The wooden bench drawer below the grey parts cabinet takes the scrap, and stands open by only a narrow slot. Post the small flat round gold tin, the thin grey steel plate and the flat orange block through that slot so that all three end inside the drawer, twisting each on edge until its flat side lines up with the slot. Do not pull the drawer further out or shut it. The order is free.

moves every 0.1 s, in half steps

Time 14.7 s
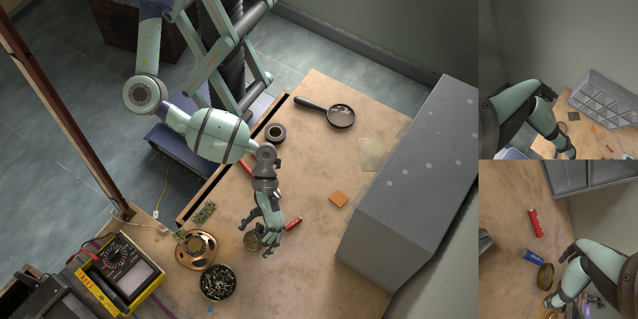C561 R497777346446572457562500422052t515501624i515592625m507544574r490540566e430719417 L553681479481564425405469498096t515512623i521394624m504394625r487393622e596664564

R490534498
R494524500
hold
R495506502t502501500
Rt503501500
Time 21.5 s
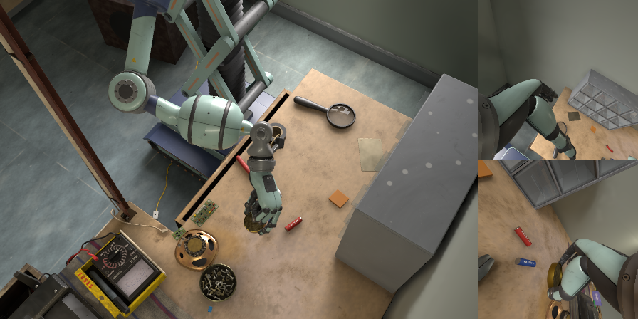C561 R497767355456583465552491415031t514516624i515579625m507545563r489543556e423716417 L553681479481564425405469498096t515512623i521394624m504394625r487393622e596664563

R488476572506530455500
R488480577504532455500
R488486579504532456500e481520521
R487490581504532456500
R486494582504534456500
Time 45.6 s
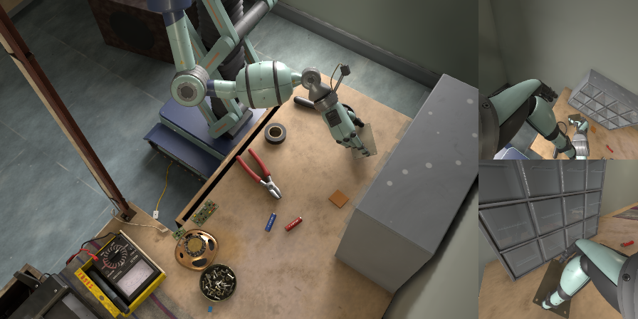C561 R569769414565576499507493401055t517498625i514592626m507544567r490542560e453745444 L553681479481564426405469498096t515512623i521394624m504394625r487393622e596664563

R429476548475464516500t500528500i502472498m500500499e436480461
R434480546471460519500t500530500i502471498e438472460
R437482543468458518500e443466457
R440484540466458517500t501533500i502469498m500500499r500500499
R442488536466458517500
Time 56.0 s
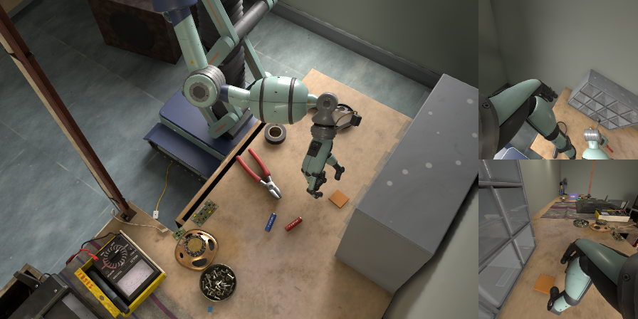C561 R547775379539583460428500430034t515513610i515581611m506543574r490540566e464739439 L553680479481564425405469498096t515512623i521394624m504394625r487393622e596664563

R524518481
R521522484
R514528490
R509528493
R503524497
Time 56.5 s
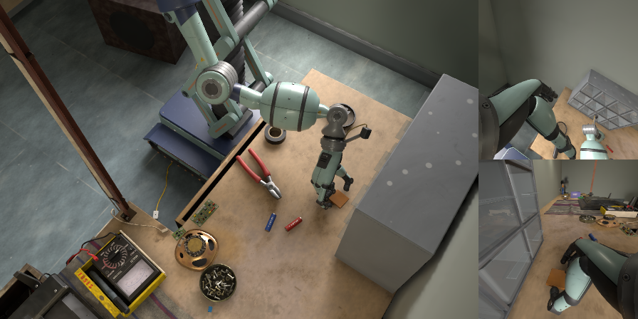C561 R553782374539583460428500430034t515513610i515581611m506543574r490540566e471737440 L553681479481564425405469498096t515512623i521394624m504394625r487393622e596664563

R500518500
R497512501
Rt499499501
hold
Rt498499502i499499501
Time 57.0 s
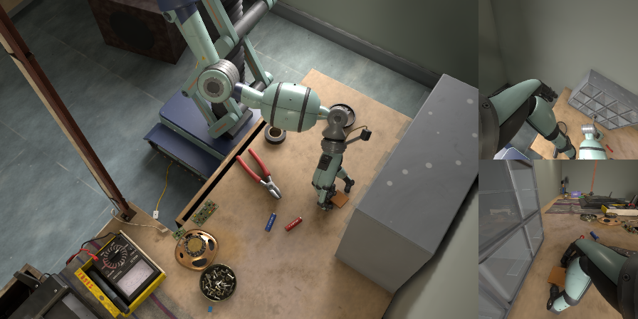C561 R553783374539583460429500430034t516514609i516581610m506543574r490540566e472737440 L553680480481564425405469498096t515512623i521394624m504394625r487393622e596664563

Rt499502498i500497498
R496512500t500505497i501494497
R496512500t500509498i501491498
Rt500511499i501490499
Rt500508500i500495500
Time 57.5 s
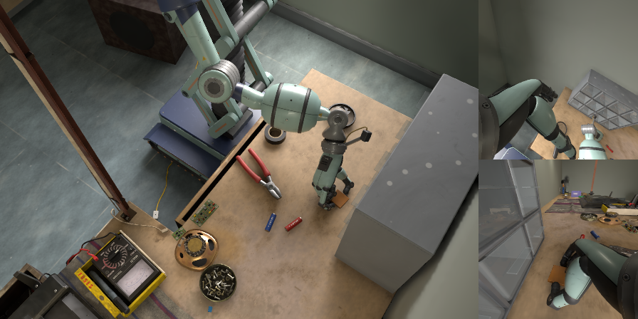C561 R553784374539583460429500430024t517519607i517574608m506543574r490540566e472737440 L553681479481564425405469498096t515512623i521394624m504394625r487393622e596664563

R495498502t499501499i500499499m500500499r500500499
R496490500500500500500t499502499i501497499m500500497r500500497
R496478500t499503498i501495498
R497470501t500502499i500498499m500500497r500500497
R497464503t501503500i500498500m501500497r500500497
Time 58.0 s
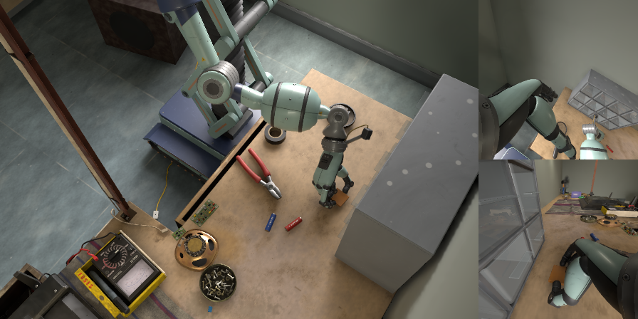C561 R553781374539583460429500430020t517522606i517571607m506543571r490540563e472737440 L553681479481564426405469498096t515512623i521394624m504394625r487393622e596664563

R497462503m501500497r500500497
R497476501m500500497r500501498
R497490501i500497499m500501498r500501498
hold
hold
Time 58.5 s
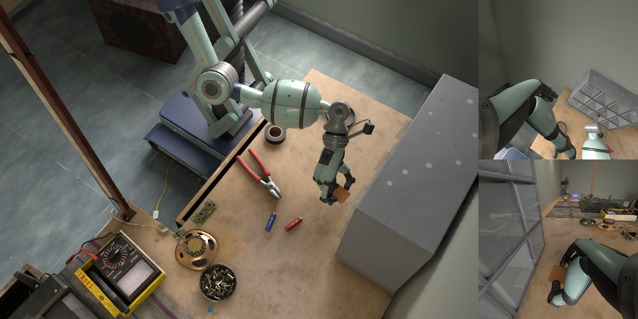C561 R553776374539583460429500430020t517523607i517571607m507544567r490541559e471736439 L553681479481564425405469498096t515512623i521394624m504394625r487393622e596664563

R475486521503494503500e490496492
R456476539505484508500e460504487
R446472546511472517500t500503499e449504483
R447474551514462525500t500504499i501496499m500500499r500501500e448498478
R452474553514456526500t500505499i501495499m500500498r500501499e450490475
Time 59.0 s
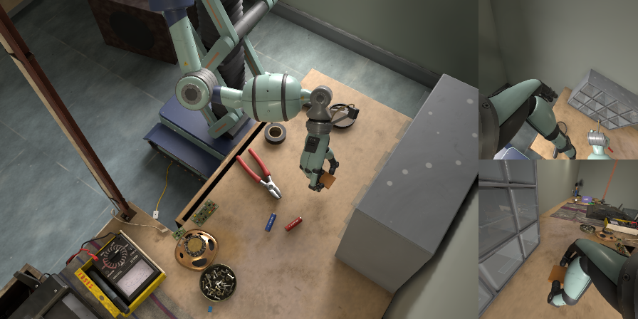C561 R543771384535590474444498417020t517523607i517571607m507544567r490541559e456738435 L553681479481564426405469498096t515512623i521394624m504394625r487393622e596664564

R459478551514452526500m500500497r500501498
R464482551513450528500t500506498i500494498r500501498
R468484550512450526500t501507498i501494498r500501498
R471484549508448524500m500501499
R475488548506448524500t500506498
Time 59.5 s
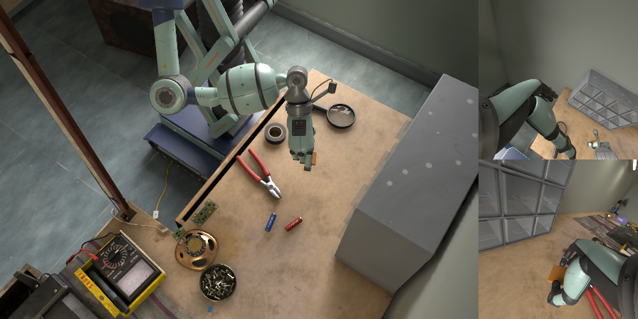C561 R533766399519598496490498401020t518523607i517571608m507545564r490543556e441733428 L553681479481564425405469498096t515512623i521394624m504394625r487393622e596664564

R478490547505448521500t500504499i500497499e484474475
R481490546503446520500t500503499m500499501r500499501
R482490547501446520500t500504499m500499502
R484492548500446517500t500503499r500499502
R484494548498446516500m500500502
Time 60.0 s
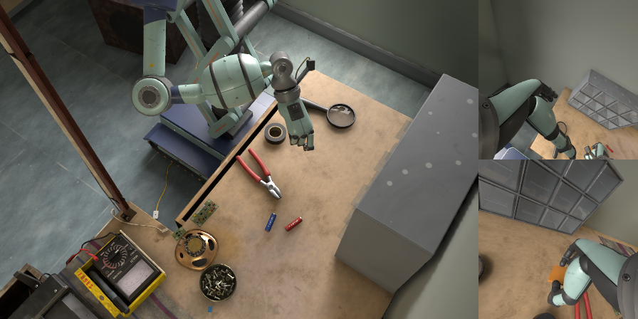C561 R527764412499600502541502409020t517523607i517571608m507544565r490542557e433726423 L553681479481564425405469498096t515512623i521394624m504394625r487393622e596664564

R487494546496444516500r500500502
R487496546495444513500
R487498546493444512500
R489500547489444511500m500500501
R489500547488444510500
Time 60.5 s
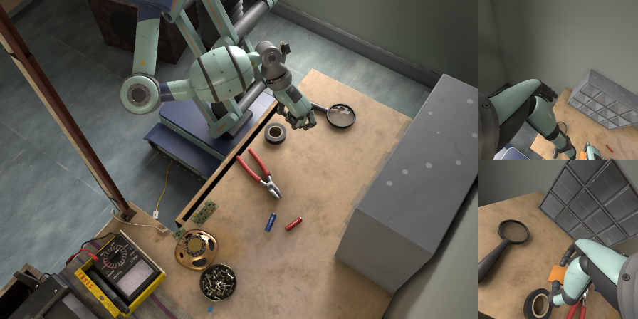C561 R524764424488599490582505443020t517523607i517571608m507544566r490542559e427720419 L553681479481564425405469498096t515512623i521394624m504394625r487393622e596664564

R489500545488446508500e502482488
R488500544486446508500
R488502544483446504500
R489506545482446504500
R490506543480446503500
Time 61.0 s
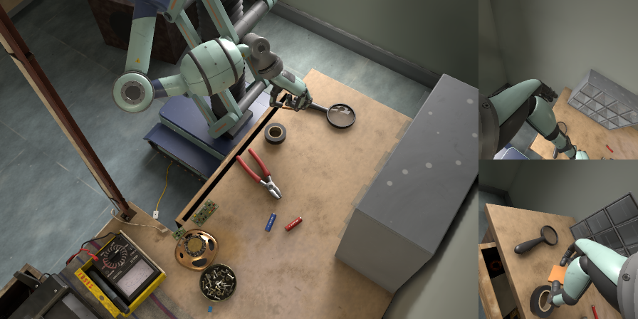C561 R521764435492595469599506491020t517523607i517571608m507544567r490542559e424716417 L553681479481564425405469498096t515512623i521394624m504394625r487393622e596663564

R489506541478446502500
R489508541477448500500
R488510538475450499500
R488512538474450496500
R488514538472450496500
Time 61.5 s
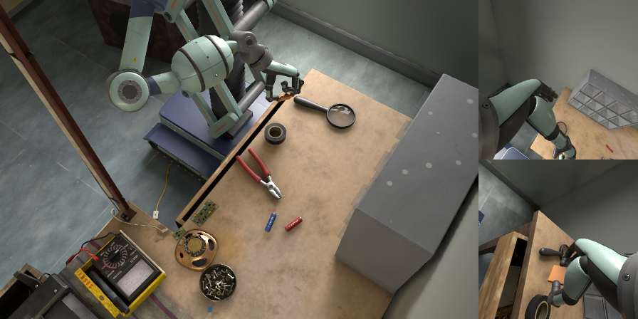C561 R520766444511586450594509534020t517523607i517571608m507544567r490542559e420714417 L553681479481564425405469498096t515512623i521394624m504394625r487393622e596663564

R489516536470450495500
R490518533469452492500
R489522530467454492500
R488526527467456492500
R489530524469462491500
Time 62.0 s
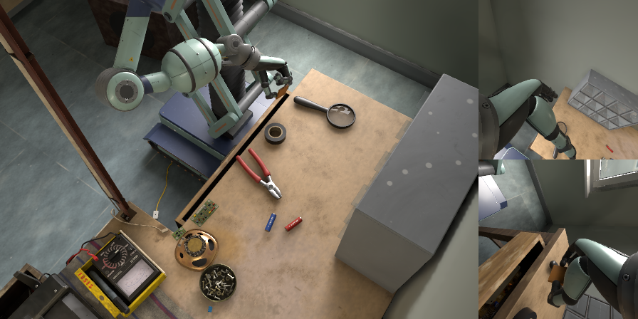C561 R519771453545564438567521571020t517523607i517571608m507544567r490542559e416714419 L553681479481564425405469498096t515512623i521394624m504394625r487393622e596663564

R489532517476470491500e504504500
R494520511487482495500e510502497
Re512502496
hold
R497500503500500500500
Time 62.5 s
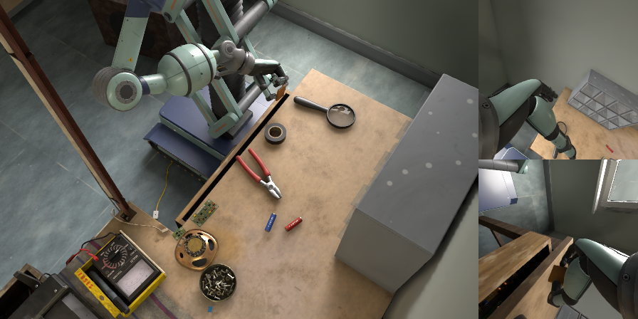C561 R518775455557554438558527577020t517523607i517571608m507544567r490542559e415715419 L553681479481564425405469498096t515512623i521394624m504394625r487393622e596664564

hold
hold
R497498501
hold
R497508497
R493526489
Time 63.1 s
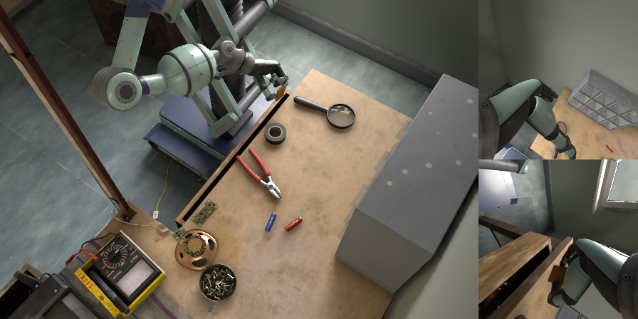C561 R518775455557554438558527577020t517523607i517571608m507544567r490542559e415715420 L553680479481564425405469498096t515512623i521394624m504394625r487393622e596664564

R494540487
R496546494
R496544500
R496536500
R497524503t500502500i500499500
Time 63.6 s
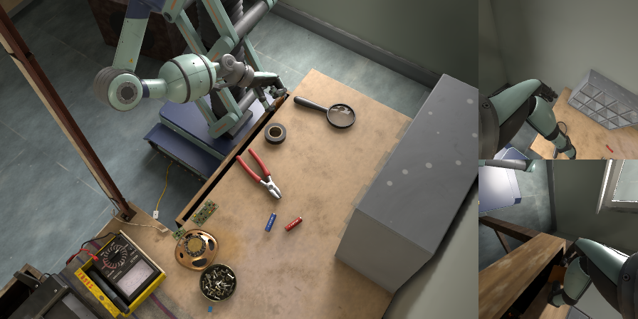C561 R518787453557554438558527577020t517523607i517571608m507544567r490542559e414719422 L553681479481564425405469498096t515512623i521394624m504394625r487393622e596664564

Rt501500500i500499500
R497502501t500499500i500501500
hold
Rt499498500i500502500
Rt499496500i500504500m500499503r500499502
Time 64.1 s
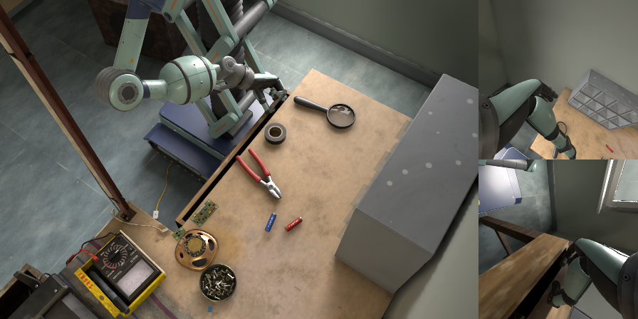C561 R518788453557554438558527577022t517521607i517572608m507544567r490542559e414719423 L553681479481564425405469498096t515512623i521394624m504394625r487393622e596664564

Rt499493501i499507501m500499505r500499504
Rt499494502i499506502m500500505r500499505
Rm500500504r500499504
hold
Rt499499500
Rr500500501
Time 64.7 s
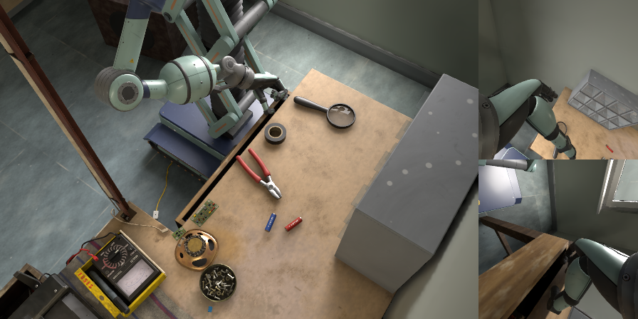C561 R518788453557554438558527577033t515514609i516579610m507543574r490540566e414719423 L553681479481564425405469498096t515512623i521394624m504394625r487393622e596664564

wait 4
R497500503
hold
hold
hold
R492466504
R488432508t500498502i500502502
R478422518t500495508i500505508
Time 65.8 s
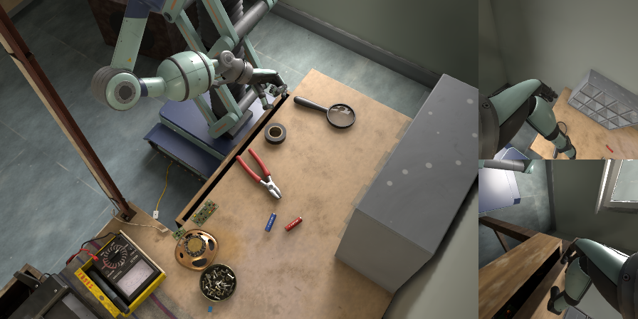C561 R517781454557554438558527577034t515513609i516580611m507543574r490540566e413716421 L553681479481564425405469498096t515512623i521394624m504394625r487393622e596664564

R467424526t500492512i500508512
R462440528t500491512i500509512
R464462527t501490508i500509507
R478482518t501491503i500509502
Rt501493501i500507500
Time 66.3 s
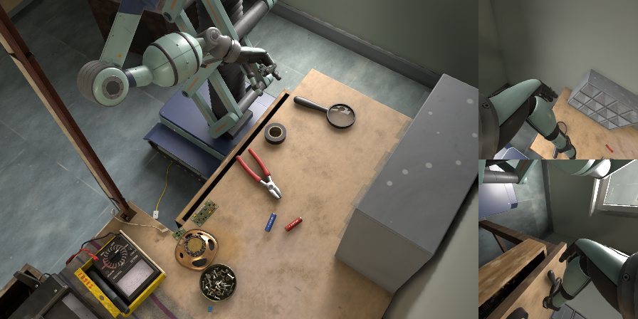C561 R509767460557555438558527577054t516500624i515594625m507543574r490540566e408710420 L553680479481564425405469498096t515512623i521394624m504394625r487393622e596664564

R497500501t500494500
Rt499497500
hold
Rt499500500
hold
